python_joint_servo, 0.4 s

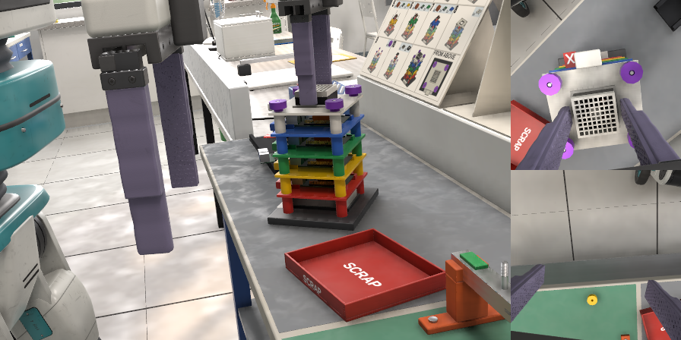R joints -28 111 26 105 107 -83 23, 403 -429 208, 0 0 -100, 0 100 0, 128. L joints 93 10 -86 65 91 -96 34, 542 39 192, -1 0 -100, 37 93 0, 62. Torso joints 379. Base. Camera 510 -901 379, -7 95 -30, 99 4 -11
right.servo_j([-0.484, 1.934, 0.458, 1.825, 1.869, -1.441, 0.402])
right.gripper.move(0.128)
left.servo_j([1.625, 0.171, -1.497, 1.140, 1.589, -1.672, 0.590])
left.gripper.move(0.062)
torso.move(0.379)
base.move(0.000, 0.000, 0.000)

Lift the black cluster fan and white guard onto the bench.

left.servo_j([1.625, 0.172, -1.496, 1.142, 1.588, -1.671, 0.592])
left.gripper.move(0.022)
